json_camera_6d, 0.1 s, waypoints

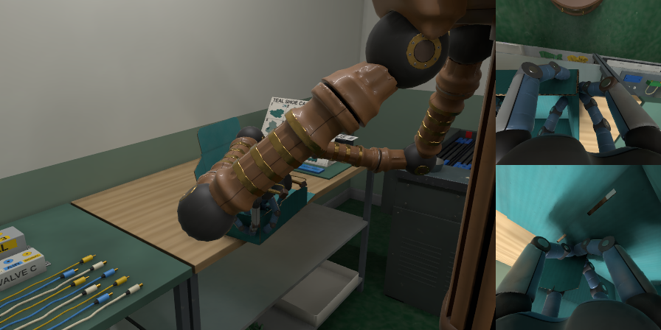R 39 149 1469, -42 77 48, -55 20 -81, 3, tips 0 -19 172, 11 -11 169, 0 4 174, -9 -5 178. L 11 197 1237, 1 94 34, 21 32 -92, 32, tips 0 11 175, 42 8 175, 3 -40 173, -10 2 174. Base. Camera 642, -1 -94 -33
{"right": {"position": [0.039, 0.149, 1.469], "rotation": [0.720, 0.602, -0.344, -0.554, 0.200, -0.808], "gripper": 0.003, "thumb": [0.000, -0.019, 0.172], "index": [0.011, -0.011, 0.169], "middle": [0.000, 0.004, 0.174], "ring": [-0.009, -0.005, 0.178]}, "left": {"position": [0.011, 0.197, 1.237], "rotation": [0.977, -0.085, 0.198, 0.215, 0.325, -0.921], "gripper": 0.032, "thumb": [0.000, 0.011, 0.175], "index": [0.042, 0.008, 0.175], "middle": [0.003, -0.040, 0.173], "ring": [-0.010, 0.002, 0.174]}, "base": [0.000, 0.000, 0.000]}

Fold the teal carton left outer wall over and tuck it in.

{"right": {"position": [0.039, 0.164, 1.470], "rotation": [0.718, 0.603, -0.347, -0.549, 0.184, -0.815], "gripper": 0.000, "thumb": [0.000, -0.004, 0.163], "index": [-0.007, 0.000, 0.155], "middle": [0.000, -0.029, 0.146], "ring": [0.030, 0.000, 0.144]}, "left": {"position": [0.010, 0.194, 1.241], "rotation": [0.973, -0.091, 0.213, 0.231, 0.321, -0.918], "gripper": 0.019, "thumb": [0.000, 0.012, 0.175], "index": [0.043, 0.007, 0.175], "middle": [0.003, -0.041, 0.174], "ring": [-0.011, 0.002, 0.174]}, "base": [0.000, 0.000, 0.001]}
